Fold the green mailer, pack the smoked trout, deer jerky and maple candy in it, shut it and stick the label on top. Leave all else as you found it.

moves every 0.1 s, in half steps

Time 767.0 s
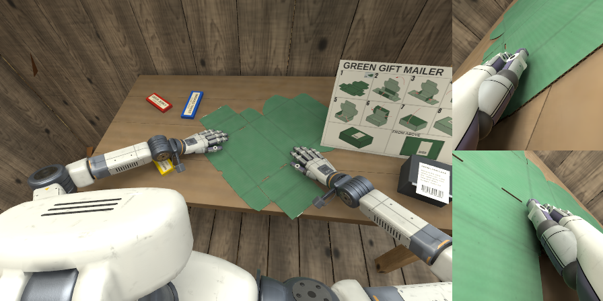C553 R549696364486594531460466585030t555604574i527643598m504653601r482644598l460623585e600631261 L458695395525595518418530451029t555396574i527357597m504347602r482355597l460377585e354642338

Ri499492507m501487512
Ri500494505r501496504 Li500502503
Ri500495504m500487512
Ri500495505m500488512r501496505 Lm491520517
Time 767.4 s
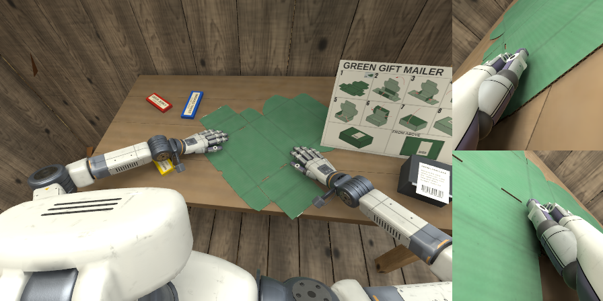C553 R549696365486594531460466585029t555604574i527643597m504653601r482644598l460623585e600631261 L458695395525595518418530451029t555396574i527356597m504347602r482355597l460377585e354642338

Ri499494506
Rr501496505 Li500502502
Rm500487513r501496504
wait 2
Ri500494507
Rm500487513
hold
Ri500495506r500497504
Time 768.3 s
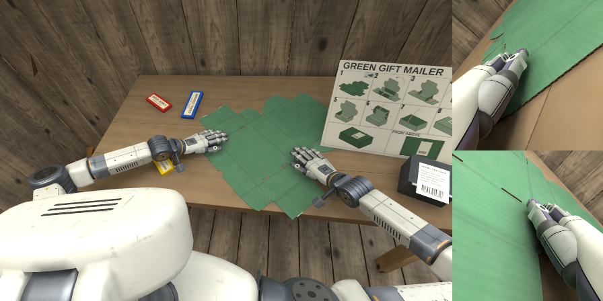C553 R549696364486594531460466585030t555604574i527643597m504654602r483645598l460623585e600631261 L458695395525595518419530451030t555396574i527356597m504346602r482355597l460377585e354642338

Rm500486513
Lm491521517
Rr500497503
Ri499495506r501496504
Rr501497503
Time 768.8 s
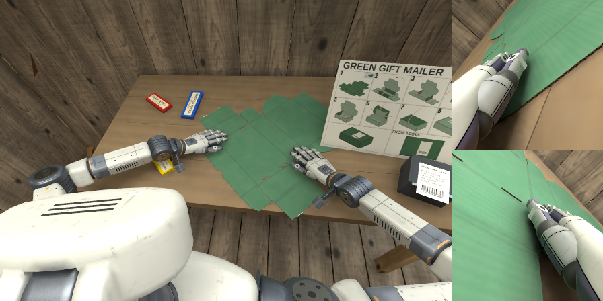C553 R549696364486594531460466585030t555604574i527643597m504654602r482645598l460623585e600631261 L458695395525595518419530451029t555396574i527357597m504347602r482355597l460377585e354642338

Ri499493507m500486514 Li501502502
Ri499491508
Ri500496504
Ri500496503m501487513r500497503
Rm501487512
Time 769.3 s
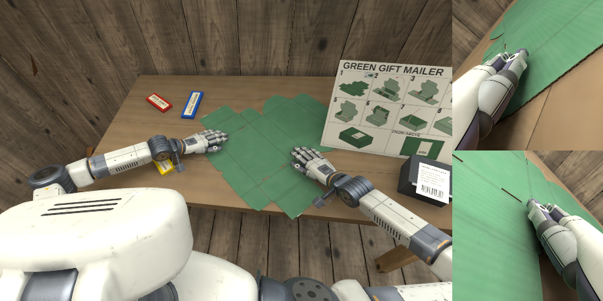C553 R549696364486594531460466585030t555604574i527643597m504654602r482645598l460623585e600631261 L458695395525595518419530451029t555396574i527357597m504347602r482355597l460377585e354642338

Rm501486513 Li500502502
Ri500495506 Lm490520517
hold
Li500502503
Ri500496505m500485514
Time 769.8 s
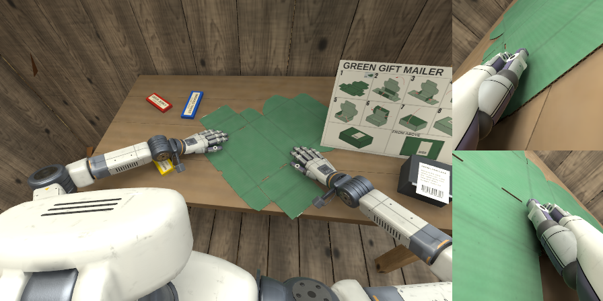C553 R549696364486594531460466585030t555604574i527643597m504654601r482645597l460623585e600631261 L458695395525595518419530451030t555396574i527356596m504346602r482355597l460377585e354642338

hold
hold
Ri500497503 Li500502502
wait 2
Ri500495504
Rr501497504
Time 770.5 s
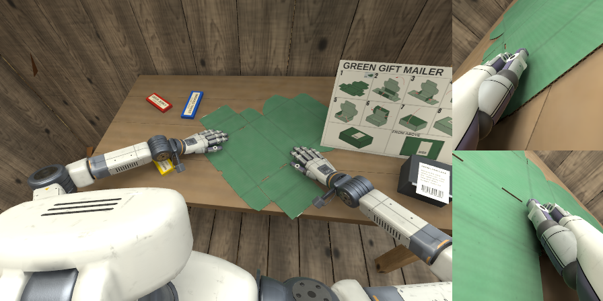C553 R549696365486594531460466585030t555604574i527643596m504654601r482645597l460623585e600631261 L458695395525595518419530451030t555396574i527356597m504346602r482355597l460377585e354642338

Rm501484514
Ri500495505
Rr500497503
Rm500484515r500498502
Rm500483515r500498503
Rm500483516
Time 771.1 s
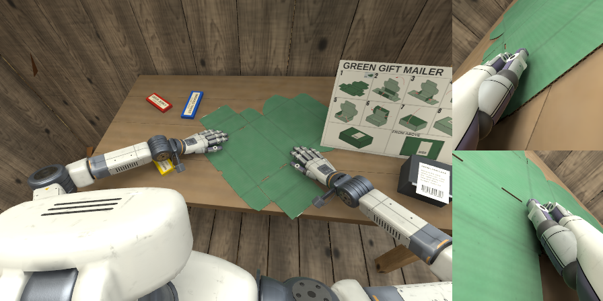C553 R549696365486594531460466585030t555604574i527643596m504654601r482645597l460623585e600631261 L458695395525595518419530451030t555396574i527356597m504346602r482355597l460377585e354642338

Ri499496505r500498502
Rr500498503
Ri499495506r500497503 Li500503503
Ri500496505r500498502
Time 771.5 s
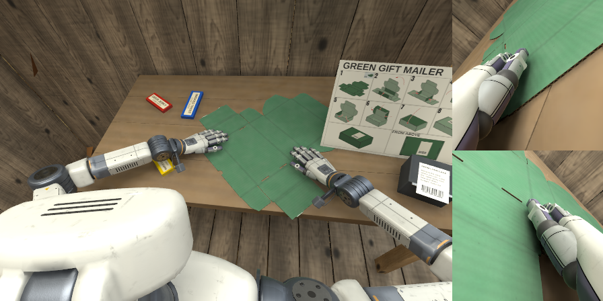C553 R549696365486594531460466585030t555604574i526643597m504654602r482645598l460623585e600631261 L458695395525595518419530451030t555396574i527357597m504346602r482355597l460377585e354642338

Rr500499500 Lm491521517
Rr500498501
Rr500497502
Ri500496505r500497503
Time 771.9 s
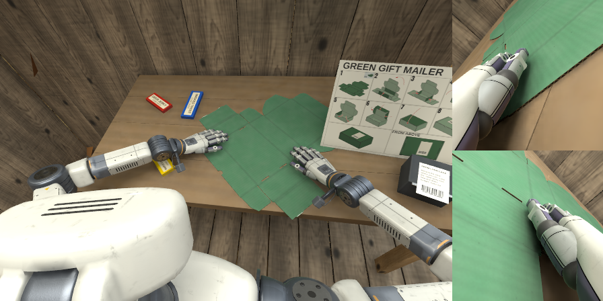C553 R549696365486594531460466585030t555604574i527643597m504654601r482645597l460623585e600631261 L458695395525595518419530451029t555396574i527357597m504347602r482355597l460377585e354642338

Rr500498502
Ri500497504r500499502
Ri500494506
Ri500493507r501498503 Lm490520517
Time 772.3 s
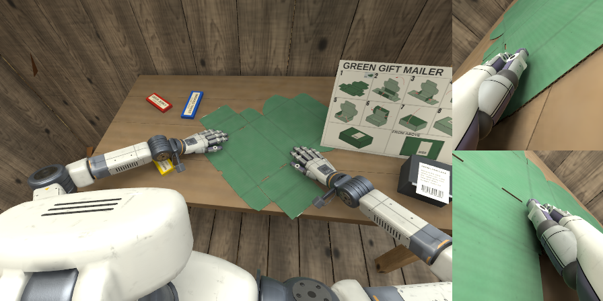C553 R549696364486594531460466585030t555604574i527643597m504654601r482645597l460623585e600631261 L458695395525595518419530451029t555396574i527357597m504347602r482355597l460377585e354642338

Ri500494506r501497503
Ri500497503 Li500502502
Ri500497503m501483516
Rr500497504 Li500502503
hold
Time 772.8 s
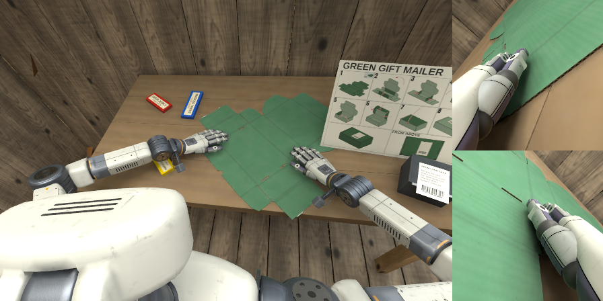C553 R549696365486594531460466585030t555604574i527644597m504654602r482645597l460623585e600631261 L458695395525595518419530451030t555396574i527356597m504346602r482355597l460377585e354642338

Rr500497504
Rr500497503 Li500502502
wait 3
Rm501483515
hold
hold
Rm501482516
Li501502503
Lm491521517
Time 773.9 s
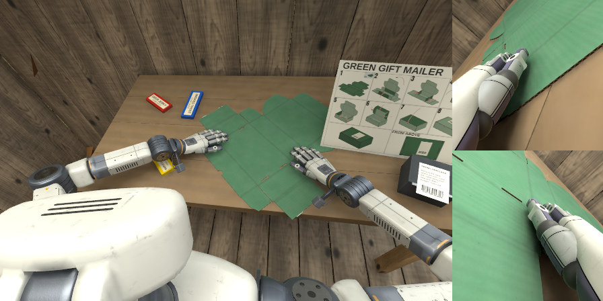C553 R549696365486594531460466585030t555604574i527643597m504654602r482645597l460623585e600631261 L458695395525595518419530451030t555396574i527356597m504346602r482355597l460377585e354642338

Li501502502
Li500505505
Li500504504
Rm500482516r500498503 Li500502501
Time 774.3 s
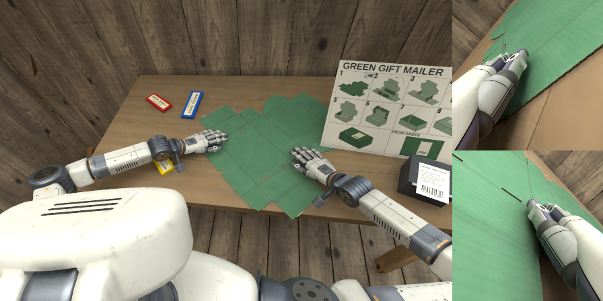C553 R549696365486594531460466585030t555604574i527643597m504654602r482645597l460623585e600631261 L458695395525595518419531451029t555396574i527357598m504347602r482355598l460377585e354642338

hold
hold
Rr500499502 Li500503503
hold
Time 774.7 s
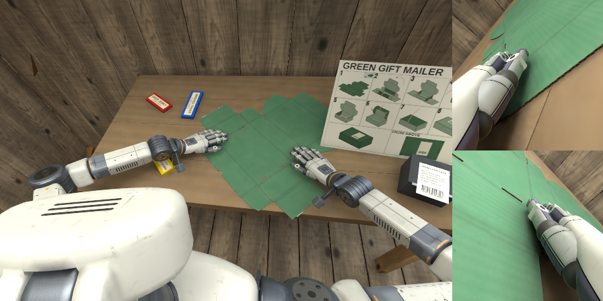C553 R549696365486594531460466585030t555604574i527643597m504654601r482645597l460623585e600631261 L458695395525595518419530451029t555396574i527357597m504347602r482355598l460377585e354642338

hold
Rr500498502
Rr500497503 Lm490520516
Rr500498501
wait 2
Rr500499500
Rr500499500 Li500502504
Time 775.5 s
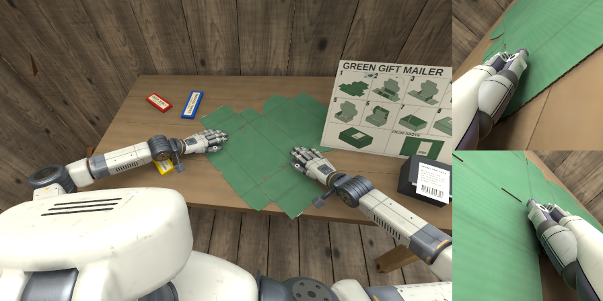C553 R549695365486594531459466585030t555604574i527643597m504653602r482644599l460623585e600631261 L458695395525595518419530451029t555396574i527357597m504347602r482355597l460377585e354642338

Rr500499500
Rm501482516r500500498 Li500502503
Rr500501497 Li500501501
Rr499501496 Li500502502
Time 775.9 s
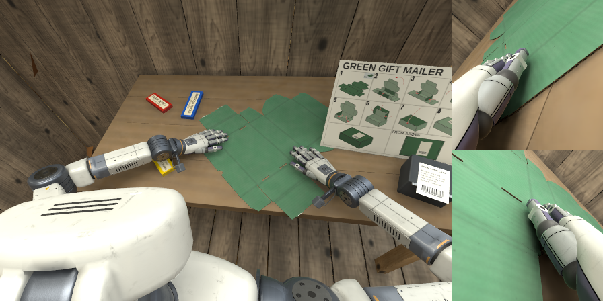C553 R549695365486594531459466585030t555604574i527643597m504653602r482645598l460623585e600631261 L458695395525595518419531451029t555396574i527357598m504347602r482355598l460377585e354642338

Rr499502495 Li500501501
Rr499503494 Lm491519517
Rr501500500
Rr501498503
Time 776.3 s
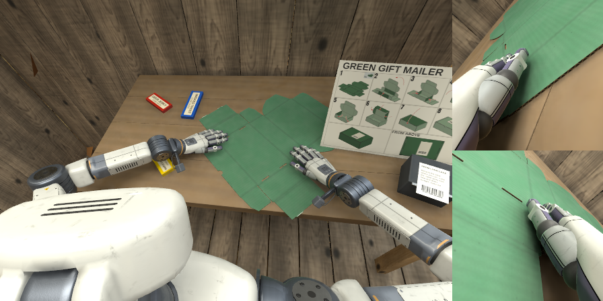C553 R549696365486594531460466585030t555604574i527644597m504654601r482647593l460623585e600631261 L458695395525595518419531451029t555396574i527357598m504347602r482355598l460377585e354642338

Li500501500m491518516
Rr500498503
Li500500499m491518515
Rr500500501 Li500500499
Rm501481517 Li500500499
Rr500499502 Li500500499m491519515
Li500500498
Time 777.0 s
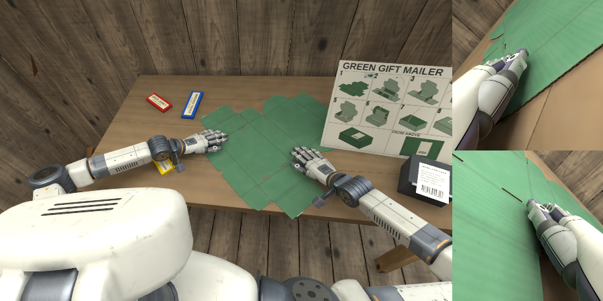C553 R549696365486594531460466585030t555604574i527644597m504654601r482646597l460623585e600631261 L458695395525595518419531451029t555396574i527357598m504347602r482355598l460377585e354642338

Li500499497
Rr500499501 Li501498496
Rm500480518 Li501498495m491519516
Li501497494
Li501497494
Li500497494
Ri501497504 Li500497494
Rr500498502 Li500499498
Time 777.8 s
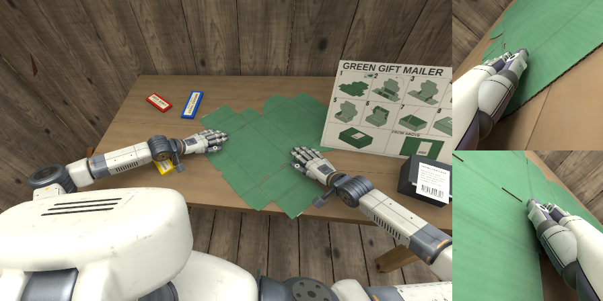C553 R549696365486594531460466585030t555604574i527644597m504654601r482645597l460623585e600631261 L458695395524595518419530451031t555396574i527354594m504346601r482355597l460377585e354642338

L490526508487494509500i500500499m491520517
Ri500496504 Li500500499
Ri500495505m501479518 Li500501501
Ri500496504 Lm491520518
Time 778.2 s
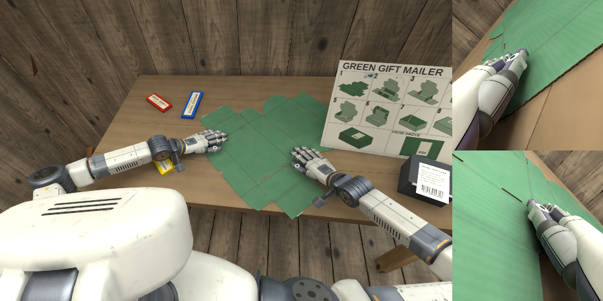C553 R549696365486594531460466585030t555604574i527643597m504654602r482645597l460623585e600631261 L458695395525595517419530451030t555396574i527356597m504346601r482355597l460377585e354642338

Ri500497503
L490526508
hold
Li500500499
Li500500498m491520517
Li500500498
Li500500498
Li500499497m491519516
Li500498496
Li500498495
Li500498495
Li501497494
Rr499498502 Li501497493
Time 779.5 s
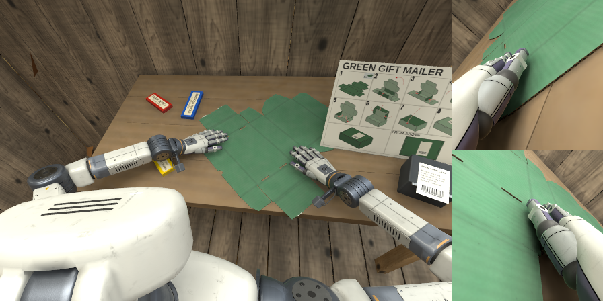C553 R549695365486594531460466585030t555604574i527643597m504653602r482645597l460623585e600631261 L458695395525595517419530450031t555396574i527355595m504346601r482355597l460377585e354642338

Li501497494m491520516
Rm500479517 Li500501501
Li499502504
Rr500498503 Li499503505
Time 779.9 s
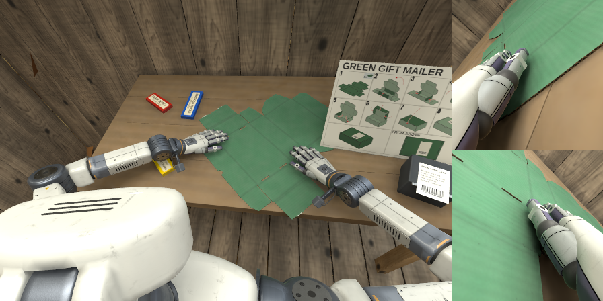C553 R549696365486594531459466585030t555604574i527643597m504653602r482645597l460623585e600631261 L458695395525595517419530450031t555396574i527354594m504346601r482355597l460377585e354642338

Li499503504m491521518
Rm501479518r500498502 Li500502502
Rr500499502 Lm491522518
Li500501502m491521518
Lr500501502
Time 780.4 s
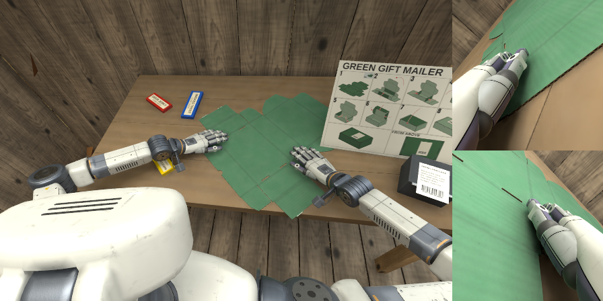C553 R549696365486594531459466585030t555604574i527643597m504653602r482645597l460623585e600631261 L458695395525595517419530450030t555396574i527355596m504346601r482355597l460377585e354642338

Rr500497503 Li500502502m491522518
Rr500498502 Li500501501r500501501
Rr500497503 Lm491522518r500502501
Rr500499501 Li500502502r501505505
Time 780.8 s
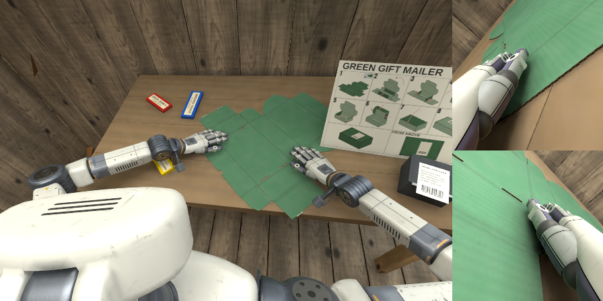C553 R549696365486594531459466585030t555604574i527643597m504653602r482645597l460623585e600631261 L458695395525595517419530450030t555396574i527356596m504347602r482355598l460377585e354642338

Li500501501m491522518r500501500
Rr500498502 Li500502501r500500499
Lr500499498
Lm491520517r500499497
Rm501478519r501498502 Li500502502r500499497
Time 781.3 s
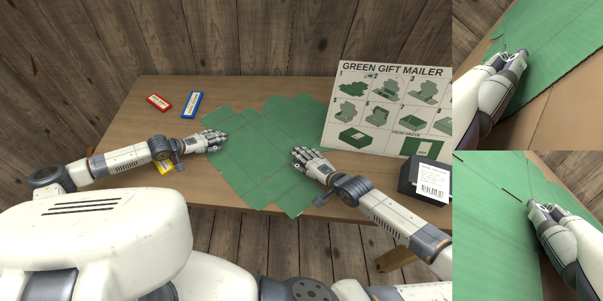C553 R549696365486594531459466585030t555604574i527643597m504653601r482645597l460623585e600631261 L458695395525595518419531451029t555396574i527357597m504347603r482356599l460377585e354642338

Lr500500497
Lr500499496
Li500501502r500499496
Lr500500499
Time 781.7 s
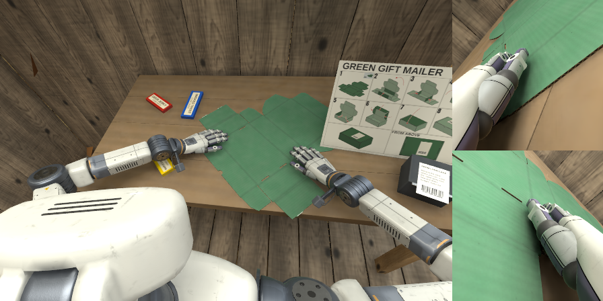C553 R549696365486594531460466585030t555604574i527643597m504653602r483645597l460623585e600631261 L458695395525595517419530450029t555396574i527357597m504347602r482355595l460377585e354642338

Li500502503r500501503
Li500501502r500501503
Lr500502503
Li500501501r500499500
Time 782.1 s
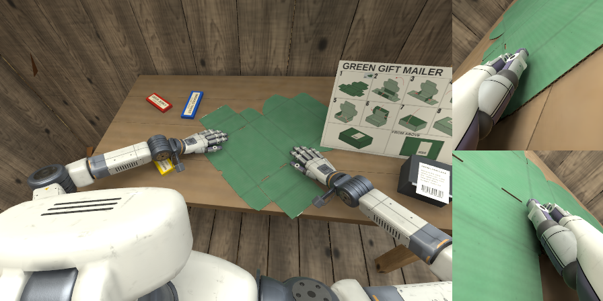C553 R549696365486594531460466585030t555604574i527643597m504653602r483645597l460623585e600631261 L458695395525595517419531450030t555396574i527356597m504347602r482356598l460377585e354642338

Li501500500m492521517r500500501
Rr500498503 Lr500500501
Lr500501500
Li500500499r500500499
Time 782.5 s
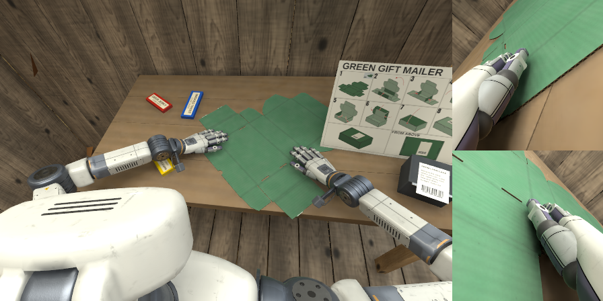C553 R549695365486594531460466585030t555604574i527643597m504653602r482645598l460623585e600631261 L458695395525595517419530450030t555396574i527356596m504347602r482355598l460377585e354642338

Rr500499502 Li500501500
Rr500499501 Li500501501
Rr500498502
Rr500498502
Ri500498503r500499501 Lr500499498
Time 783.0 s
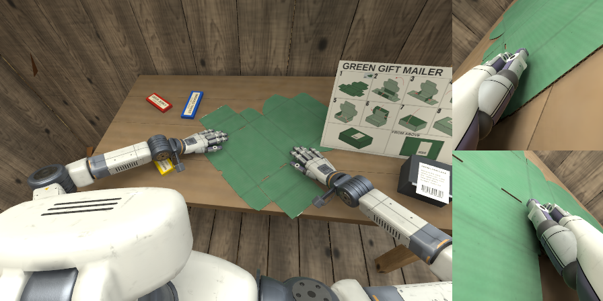C553 R549695365486594531460466585029t555604574i527643597m504653602r482644599l460623585e600631261 L458695395525595517419530450030t555396574i527356596m504347602r482356598l460377585e354642338

Li499501501r500499497
Lm491520517r500499497
Ri500499502r500499500 Lr500499497
Rm500479518r500500499 Lr500498496
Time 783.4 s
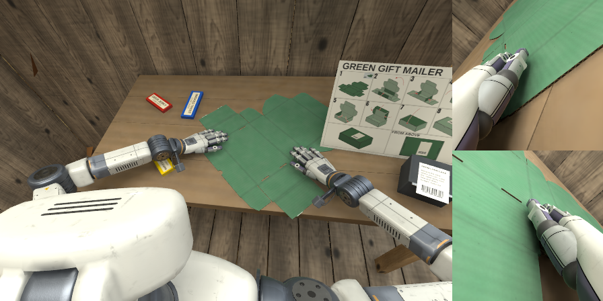C553 R549695365486594531459466585029t555604574i527643597m504653602r482644599l460623585e600631261 L458695395525595517419530450030t555396574i527356597m504347602r482356598l460377585e354642338

Rr500500499 Lr500498495
Rr500500499 Lm492520517r500497494
Ri500498502r500500498
Ri500499501m501480518r500500497 Lr500501501
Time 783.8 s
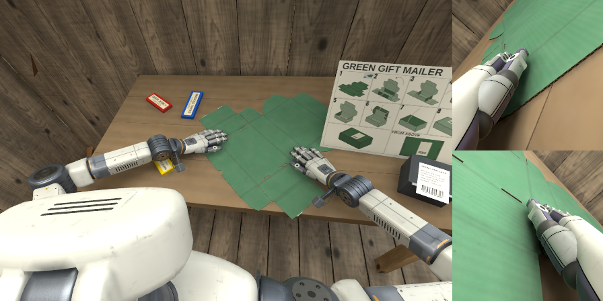C553 R549695365486594531459466585029t555604574i527643598m504653603r482644599l460623585e600631261 L458695395525595517419530450030t555396574i527356596m504346602r482353593l460377585e354642338

Rr500501496 Lr500501503
Rr500502495
Rm501479518r500500499 Lm492521517r500501502
Ri501499500r500498503
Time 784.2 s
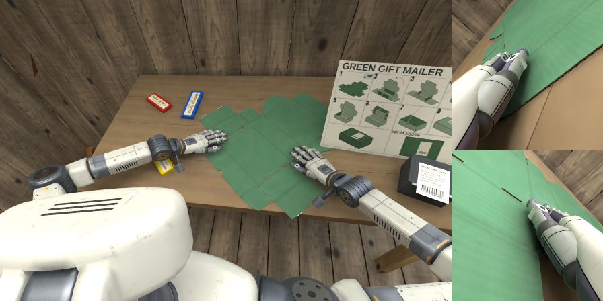C553 R549696365486594531460466585030t555604574i527643597m504654602r482646594l460623585e600631261 L458695395525595517419530450030t555396574i527356596m504346602r482354596l460377585e354642338

Rr500498503 Lr500501501
Rr500498503 Li500502502
Ri500499500m501480517r500500501 Lm492521518
Ri500499499r500499502
Ri500500498m501481516r500500501
Ri501500497m501480517r500499502 Li500502503
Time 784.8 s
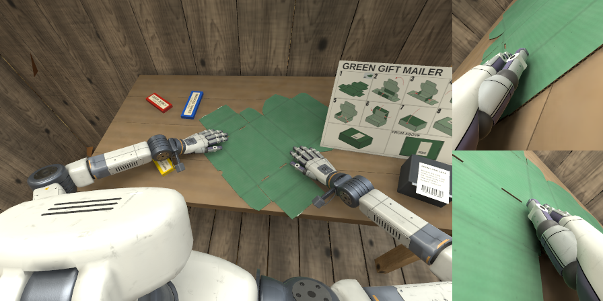C553 R549695365486594531460466585030t555604574i527643597m504654602r482645597l460623585e600631261 L458695395525595517419530450030t555396574i527356596m504346602r483355597l460377585e354642338

Ri501501497r500500501
Ri501501496
Ri500498500r500500501 Li500502502
Ri499498503m500478519 Li500501501
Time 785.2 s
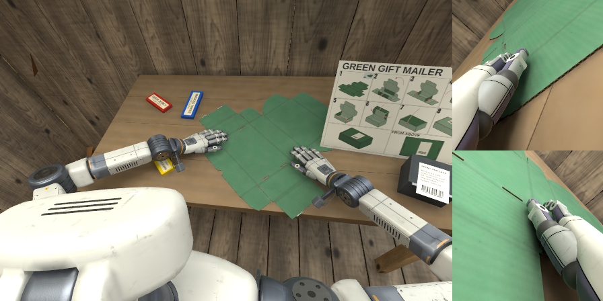C553 R549696365486594531460466585031t555604574i528644594m505655600r482646596l460623585e600631261 L458695395525595517419530450030t555396574i527356597m504347602r483355597l460377585e354642338

Ri499499503 Li500501502
Rr500498502
Rr500499501 Li500501501
Ri500500501m501478519r500498502 Li499503503
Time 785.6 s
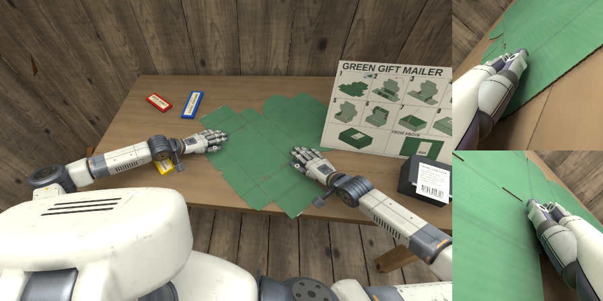C553 R549696365486594531459466585030t555604574i527644596m504654601r482645597l460623585e600631261 L458695395525595517419530450030t555396574i527356597m504346602r483355597l460377585e354642338

Rm501478519r500499500
Ri500499502r500498501 Li500502502
Rm501477519r500499501 Li500502502
Ri500500501r500500499
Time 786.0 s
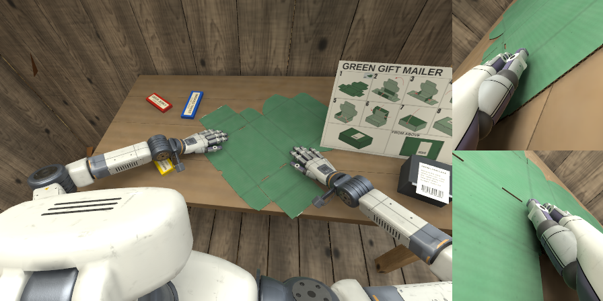C553 R549696365486594531459466585030t555604574i527644596m504654602r482645598l460623585e600631261 L458695395525595517419530450030t555396574i527356597m504346602r483355597l460377585e354642338

Rr500500499 Lm492522518
Ri500498502r500500499
Ri500499501r500500498
Ri500499501r500501497
Ri500499501r500502496
Ri500500499r500503495
Rr500503494
Ri500500499r500504493
Ri500500499r500503494
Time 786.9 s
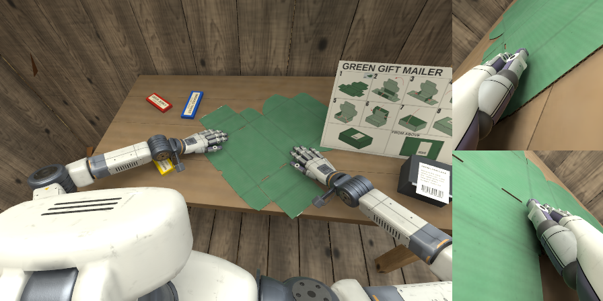C553 R549695365486594531460466585030t555604574i527643597m504653602r482647596l460623585e600631261 L458695395525595517419530450029t555396574i527357597m504347602r483355597l460377585e354642338

Ri500500499m501478519r500502497
Ri500499500r500501499
Ri500500498
Ri500501497
Ri500501497 Lm492521518
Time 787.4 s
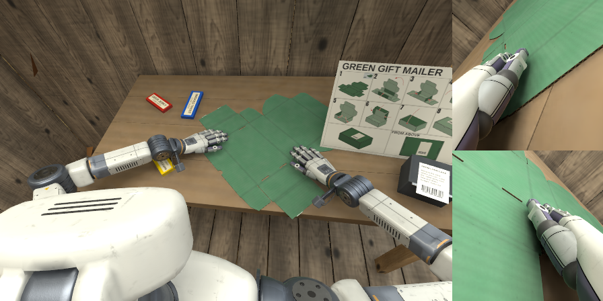C553 R549696365486594531460466585030t555604574i527644596m504654601r482648595l460623585e600631261 L458695395525595517419530450029t555396574i527357597m504347602r483355597l460377585e354642338

Ri500501496
Ri501503494
Ri501503493
Ri501500500
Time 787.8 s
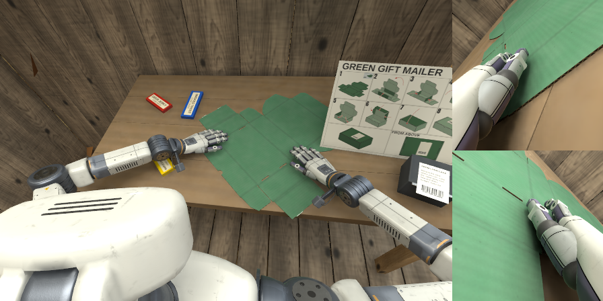C553 R549696365486594531460466585032t555604574i527647590m504655601r482648595l460623585e600631261 L458695395525595517419530450030t555396574i527357597m504347602r483355597l460377585e354642338

Ri499497505m501476520
Ri499497506
Ri499498504
Ri500499501m501475521
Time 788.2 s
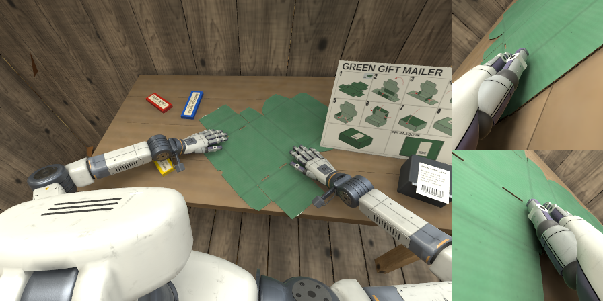C553 R549696365486594531460466585031t555604574i527645595m504654601r482648595l460623585e600631261 L458695395525595517419530450030t555396574i527357597m504346602r483355597l460377585e354642338

Ri500499502
Ri500498502
Rm501475521 Lm492522517
Ri500499501m501474521
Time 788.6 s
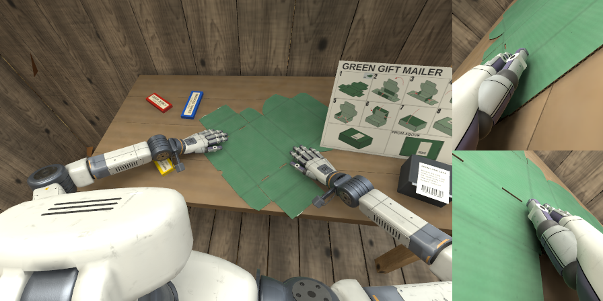C553 R549696365486594531460466585030t555604574i527644597m504654601r482648595l460623585e600631261 L458695395525595517419530450030t555396574i527357597m504347602r483355597l460377585e354642338

hold
Ri500498501
Ri500499500 Lm492522518
Ri500499501
Ri500500499
Ri500500499
Ri500500498
Ri500500498
Ri501501497 Lm492523519
Ri501502496
Ri501502495m501476520 Lm492522519
Ri501503494
Ri501503493
Ri500503494 Lm492522518
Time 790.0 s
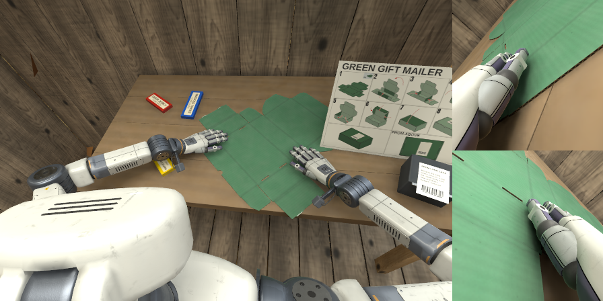C553 R549696365486594531460466585032t555604574i528646593m504654601r482648595l460623585e600631261 L458695395525595517419530450029t555396574i527357597m504347602r483355597l460377585e354642338

Ri500500498 Lm492521518
Ri499498503m501474521
Ri499496507 Li499501502
Ri500498504 Lm492521517
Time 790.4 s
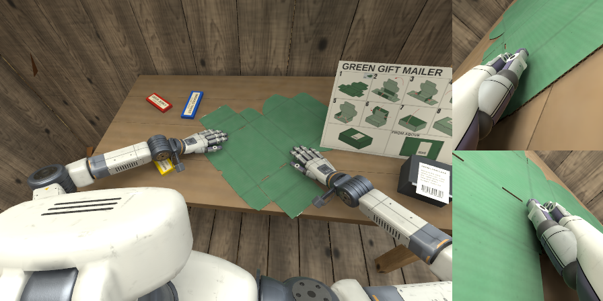C553 R549696365486594531460466585031t555604574i527645595m504654601r482648595l460623585e600631261 L458695395525595517419530450030t555396574i527356597m504346602r483355597l460377585e354642338

Ri500498502 Lm492520517
Ri500499501 Li500501501
Ri500499502 Li500501502m492521517
Rm500474521 Li500501501
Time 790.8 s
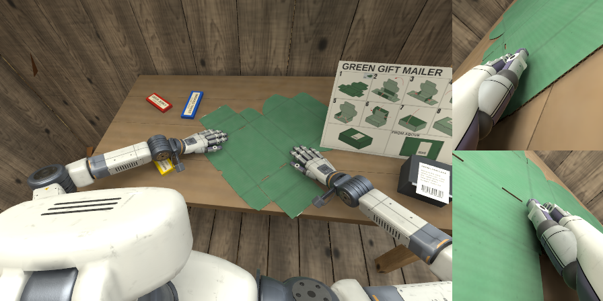C553 R549696365486594531460466585031t555604574i527645596m504654601r482648595l460623585e600631261 L458695395525595517419531450030t555396574i526356597m504347602r483355597l460377585e354642338

hold
Li500501501
Li500501500
hold
Rm501474521 Li500502501
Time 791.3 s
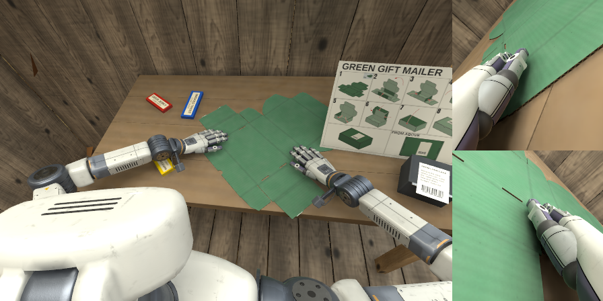C553 R549696365486594531459466585030t555604574i527644596m504654601r482648595l460623585e600631261 L458695395525595517419530450030t555396574i527356596m504347602r483355597l460377585e354642338

Ri500499501 Li500502502
Li500501501
Ri500498501 Li500500501
Ri500499500
Ri500498501 Li500501502
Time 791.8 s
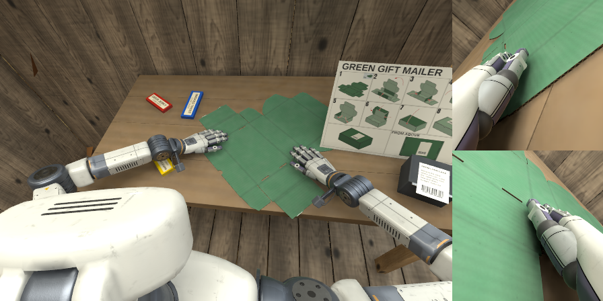C553 R549695365486594531460466585030t555604574i527643597m504653602r482648595l460623585e600631261 L458695395525595517419530450030t555396574i527356596m504346602r483355597l460377585e354642338

Ri500498500 Li500502502m493522518
Ri501500498 Li500502502
Ri501501497
Ri501500498m501474520
